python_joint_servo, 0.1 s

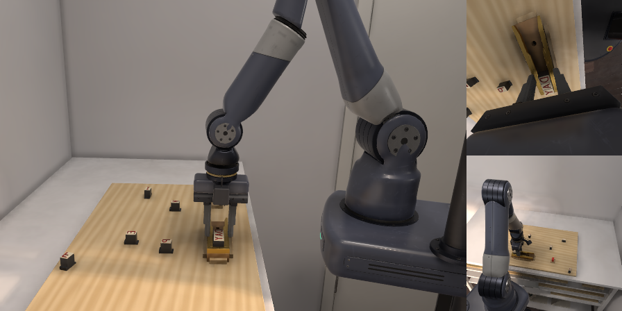R joints -19 37 111 -1 31 94, 390 114 865, 1 0 -100, -96 -28 -1, 38. Torso joints 529. Base. Camera 188 870 1269, 22 -93 -29, -97 -24 4
arm.servo_j([-0.336, 0.653, 1.944, -0.016, 0.534, 1.634])
arm.gripper.move(0.038)
torso.move(0.529)
base.move(0.000, 0.000, 0.000)

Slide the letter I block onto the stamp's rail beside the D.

arm.servo_j([-0.319, 0.618, 1.926, 0.000, 0.588, 1.624])
